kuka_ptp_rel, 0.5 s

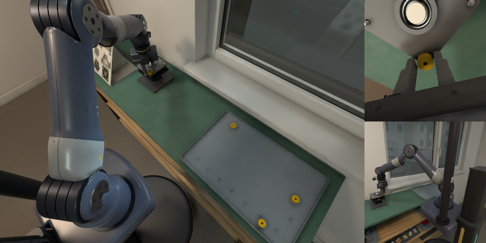R joints -37 56 60 0 64 -15, 518 349 123, 0 0 -100, 79 -61 0, 30. Torso joints 557. Base. Camera 207 -234 691, 32 40 -86, 70 -71 -7

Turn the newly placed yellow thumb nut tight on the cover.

PTP_REL {A1 0.05, A2 0.16, A3 -0.24, A4 0.17, A5 0.24, A6 -62.91}
